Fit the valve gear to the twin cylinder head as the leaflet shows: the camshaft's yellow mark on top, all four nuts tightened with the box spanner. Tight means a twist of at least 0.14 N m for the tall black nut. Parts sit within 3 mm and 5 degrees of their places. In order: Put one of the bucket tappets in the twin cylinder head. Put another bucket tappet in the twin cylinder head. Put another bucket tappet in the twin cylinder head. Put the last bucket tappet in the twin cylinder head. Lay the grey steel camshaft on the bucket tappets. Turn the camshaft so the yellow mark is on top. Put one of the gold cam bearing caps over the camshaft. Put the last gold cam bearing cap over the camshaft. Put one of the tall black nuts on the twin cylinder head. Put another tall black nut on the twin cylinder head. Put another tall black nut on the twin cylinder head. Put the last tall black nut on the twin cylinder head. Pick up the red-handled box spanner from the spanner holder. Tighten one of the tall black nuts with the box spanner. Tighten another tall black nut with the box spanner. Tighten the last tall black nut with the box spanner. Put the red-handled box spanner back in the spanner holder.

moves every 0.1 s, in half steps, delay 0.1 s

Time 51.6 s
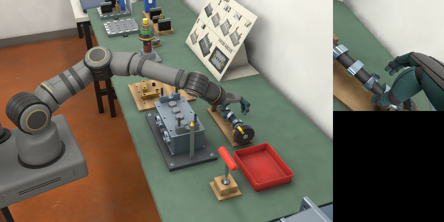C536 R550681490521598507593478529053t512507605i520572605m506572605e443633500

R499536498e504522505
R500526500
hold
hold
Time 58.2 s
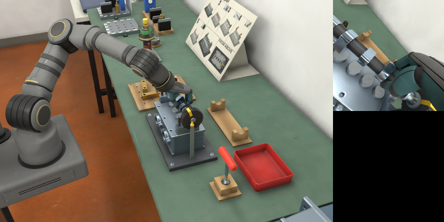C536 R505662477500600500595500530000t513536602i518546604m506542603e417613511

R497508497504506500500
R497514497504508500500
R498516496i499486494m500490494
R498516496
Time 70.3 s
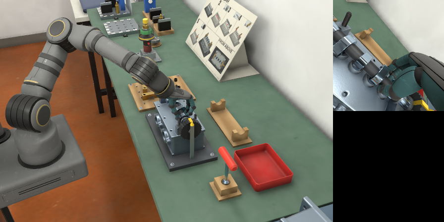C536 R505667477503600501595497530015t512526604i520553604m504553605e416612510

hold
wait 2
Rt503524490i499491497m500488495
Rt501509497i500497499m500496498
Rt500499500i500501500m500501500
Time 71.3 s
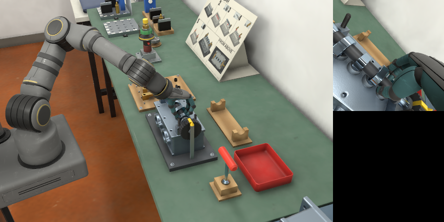C536 R505667477507600502595493530019t512523604i520555605m504554606e415611510

Rt500493499i501510500m500508499
Rt500495500m501508500
Ri500504500m501507500
Ri500499501m502504500
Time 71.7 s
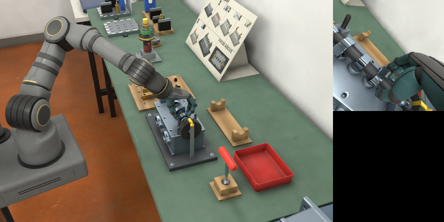C536 R505666477507600502595493530033t512517604i520564605m504562605e415611510

Ri500497500m501499500
Ri500497500m500497500
hold
hold
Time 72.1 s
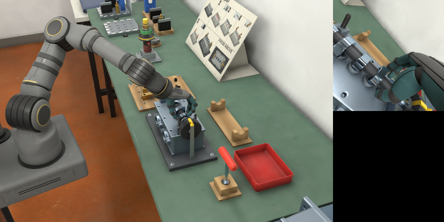C536 R505667477507600502595493530034t512517604i520563605m506564605e415611510

hold
hold
R502502499e502508506
R502504499
hold
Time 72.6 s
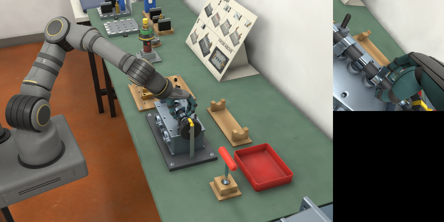C536 R505667477507600502595493530033t512517604i520561605m505562605e415611510

hold
hold
R497462503500500496500t501497500i500504500m500503500
R492428512502500488500t501491500i500509500m500510500
R480412541502500480500t501486500i500515500m500516500e433488517
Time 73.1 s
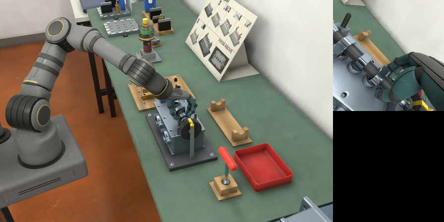C536 R505666477507600502595492530033t512516604i520562605m505562605e415611510

R466422570506500474500t500482500i500517500m500517500e408502534
R456446598509500470500t500483500i500518500m500517500e388518542
R450468609513500469500t500486499m500512500e381532541
R448488615516498472500i500506499e379540533
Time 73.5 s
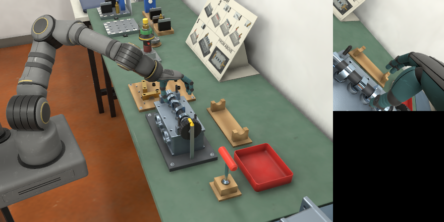C536 R501653486521598505593479529071t513498605i520582605m505581605e401611514

R449502617518498475500e384544524
R449514617517498484500e396544515
R451522618516498496500e410538507
R454530614508498510500e431530500
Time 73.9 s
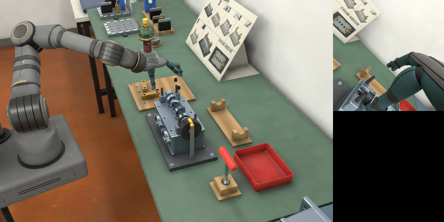C536 R494652504534593513589464527081t513491604i520585606m505588605e382618519

R457538615500496522500e452522498
R460548612493498529500e472520501
R463558609487498536500e488524507
R467572598482498536500e503514507
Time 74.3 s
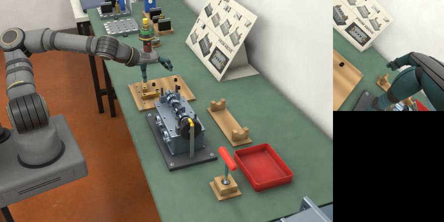C536 R485658526527595516591470527081t513491604i520584606m505588605e372622519

R471584586480498534500e515510509
R477592566480500530500
R486592545482500525500e525512513
R495566524487500516500e522508511
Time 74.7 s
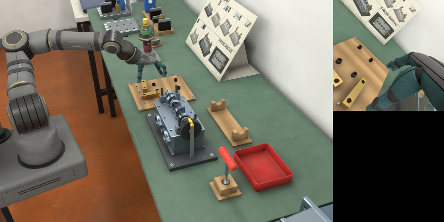C536 R479669539509599507595489530081t513491604i520584606m505588605e373625521

R498534510
R501510502
hold
hold
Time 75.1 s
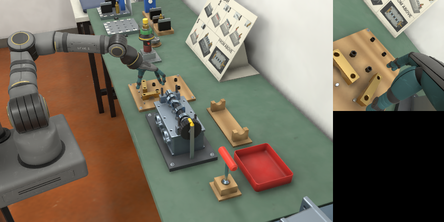C536 R477680544500600499595500530081t513491604i520584606m505588605e376626522

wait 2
R501524497501500502500t500501500i500503499m500499500
R501546497t500506502i500499500m500496501
R503558497t500502500i500502499m500498500
R503552497t500501500
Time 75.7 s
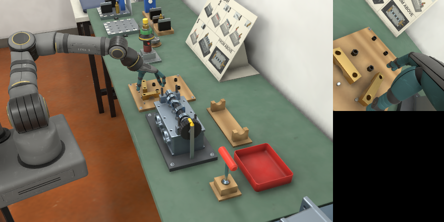C536 R477683544500600500595500530081t513492604i520584606m505587605e376627523

R503534497e504498500
hold
hold
hold
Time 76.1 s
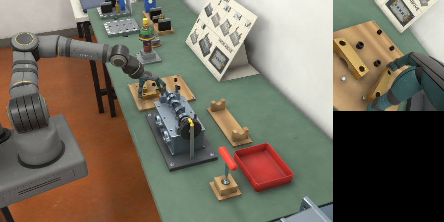C536 R477690544500600500595500530079t513493604i520583606m505586605e378627523

hold
Rt500507500i500500499m500495500
Ri500500499
Rt500506500i500500499m500495500
Rt500500501i500506498m500495500
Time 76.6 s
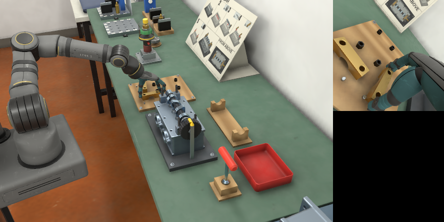C536 R477690544500600500595500530073t513497604i520581607m505583605e378627523

Rm500495500
Rm500495500
Rt500505500i501503499m500499500
Rt500513501i500499500m500497500
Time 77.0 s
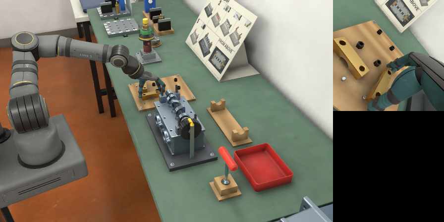C536 R477690544500600500595500530073t513496605i519583606m505579605e378627523

Rt500519501i500496501m500494500
Rt500518501i500496501m500491500
R501480497504500498500i500496501m500490500
R502446495507500495500
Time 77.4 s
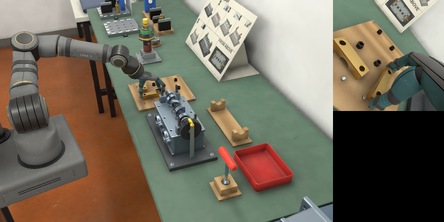C536 R477690544500600500595500530069t513500605i520582607m505579605e378627523

R505410485511500489500m500490499
R507384471516500480500e470456469
R513378453522500474500e468454464
R519382436523500471500
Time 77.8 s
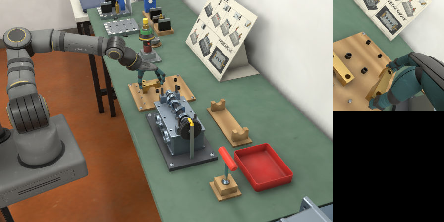C536 R478675541507600507595491530068t513500605i520582607m505579605e375622520

R527394419521502467500
R534406404519502466500e488458466
R539420395513502469500e503466475
R542432387505502474500e520470485
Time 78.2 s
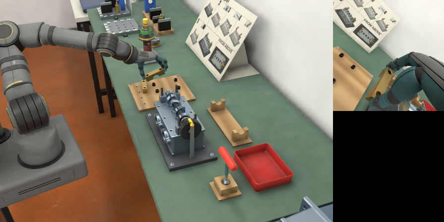C536 R483657528526595519591470527068t513500605i520582607m505579605e371614513

R545444384496504484500e537470489
R549454378489504489500e552468489
R550464375487504499500e567464485
R552470375483504507500e582460479
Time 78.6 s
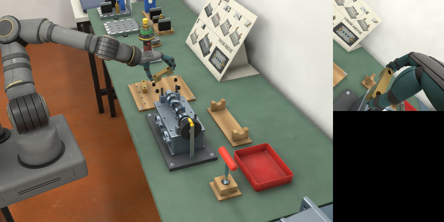C536 R490649512534592517589462527068t513500605i520582607m505579605e376609511

R554480374482502518500e597458473
R556488373481502527500e610460463
R557498370483502533500e618466451
R557506370487502536500e624474440
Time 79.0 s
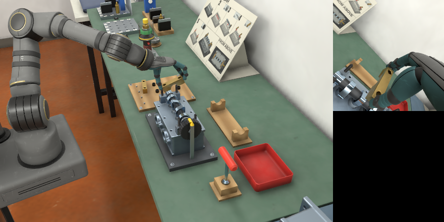C536 R500645488525597506592474529068t513500605i520582607m505579605e391602507

R553520376489502537500e622486439
R547538389493502535500e617500443
R535542416496502528500e593510457
R520532448
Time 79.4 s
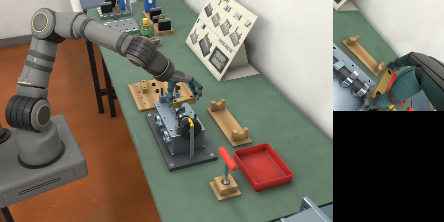C536 R508649468504600500595496530068t513500605i520582607m505579605e412599497

hold
hold
hold
hold
R503508501502500499500
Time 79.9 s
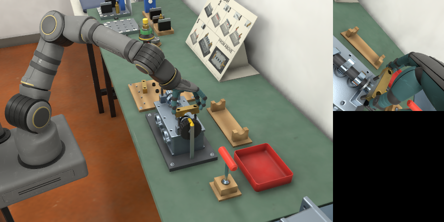C536 R509652464500600500596500529068t513500605i520582607m505579605e419600494

R503518501
R503526501
R502530499
R502534499
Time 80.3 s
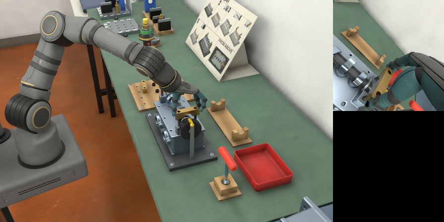C536 R509655464500600501596500529068t513500605i520582607m505579605e419600494

R500538500
R500534500
R500526500
R502516499
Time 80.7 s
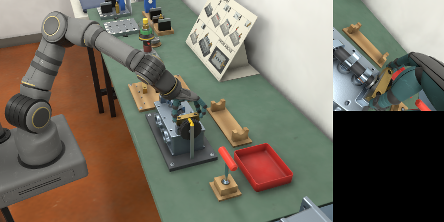C536 R509660464500600501596500529068t513500605i520582607m505579605e420601494

hold
R502502499
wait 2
Rt500508500i500498500m500495500
Rt499500500i500501500m500499500
Rt500499500m500501500
Rt500499500i500502499m500502500
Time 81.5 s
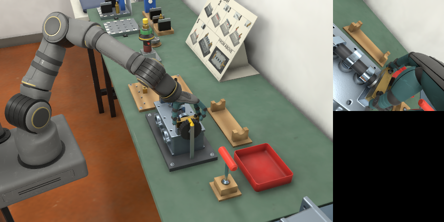C536 R509662464500600501596500529069t513499605i520582607m505579605e420601494

Rt500499501m500503500
Rt500498501m500503500
hold
hold
hold
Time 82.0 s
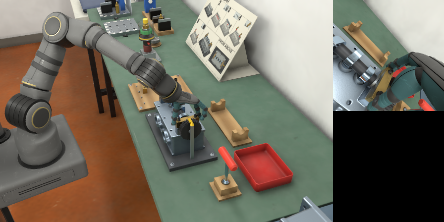C536 R509663464500600501596500529075t513495605i519582606m505583605e420601494

Ri500503499
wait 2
R492472516500496496500t500497500i500505499m500504500
R485448537502490488500t500497499i501507498m500505500
R472446563500482480500t500497499i501507498e425470507
R463466583502474473500i500503499e415470505
R458488593501468471500t500499500e414474501
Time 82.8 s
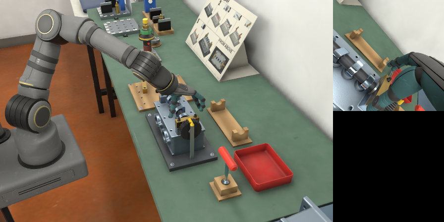C536 R507657469506600502594494533081t513492604i520588605m505588605e414598494

R457500596503466471500e421476492
R458508591502464473500i500499500e433482489
R461510590504462472500e445486488
R462512587504462472500
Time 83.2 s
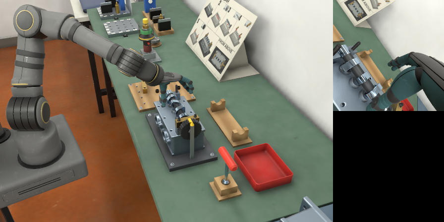C536 R502655483520598504585480548081t513491604i520589604m505588605e400594494

R462514587503462475500
R461516590500460480500
R460518592498456486500e485498495
R462520596496454491500e495498498
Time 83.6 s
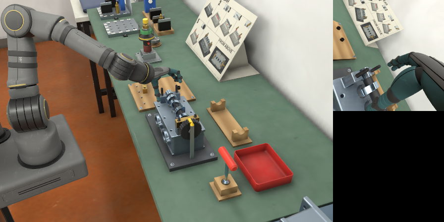C536 R495657500534593512567467567081t513491604i520588604m505588605e393592492

R462520596496454495500e502500499
R463522598495454498500e506500498
R463522598493454499500e512502502
R466524594491456504500e515506511
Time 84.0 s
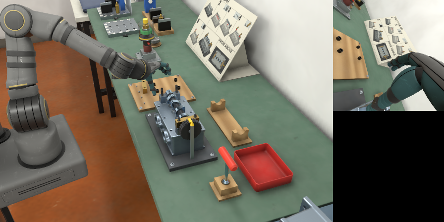C536 R488661516534592519545466582081t513491604i520588604m505588605e393592492

R467524592487458510500e519514525
R468524589483460516500e520522537
R470524588481462517500e522528547
R469528587479462517500
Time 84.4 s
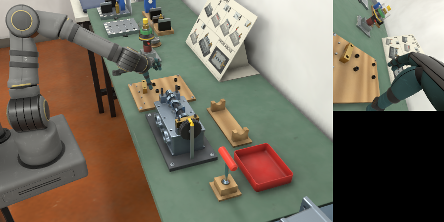C536 R482665532526595520524474593081t513491604i520588604m505588605e395594495

R470530588480462519500
R470536588478464520500
R468540591478464520500
R471552586478468520500
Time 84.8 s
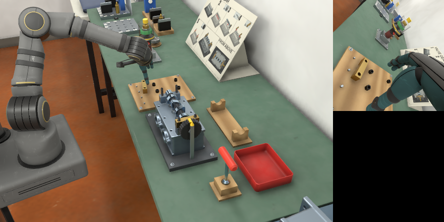C536 R476670547512599512505488599081t513491604i520588604m505588605e399601505

R473558576481472517500
R481546549488482512500
R491526525494490507500
hold
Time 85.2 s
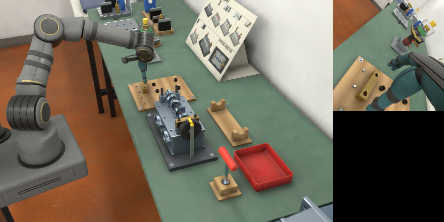C536 R471678560501600501489499599081t513491604i520588604m505588605e404610513

R500500500
hold
hold
hold
R502524499t500502501i500498501m500498500
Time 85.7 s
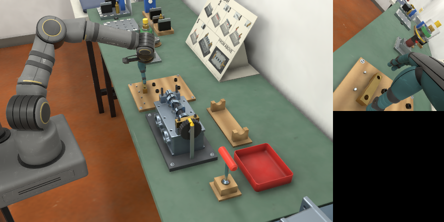C536 R470680561500600500487500599081t513491604i520588604m505588605e405611514

R500546500t500504501i500496501m500497500
R500560500t500501500i500498500m500498500
R500554500
R501534497i500501500
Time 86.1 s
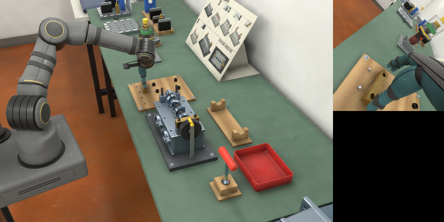C536 R470687561500600500487500599080t513493604i520585605m505586605e406613515

hold
R502504499
hold
hold
hold
